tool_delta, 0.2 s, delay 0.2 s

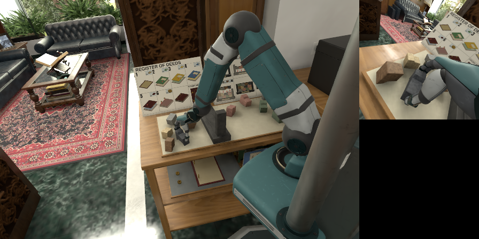R -62 679 801, -16 98 -9, -49 0 87, 71, tips 15 2 124, 24 88 125, 7 89 125. Base. Camera 733, -6 59 81, 99 11 0

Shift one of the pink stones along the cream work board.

R446507432497500515524t500489500i499514499m500513500 B500500500
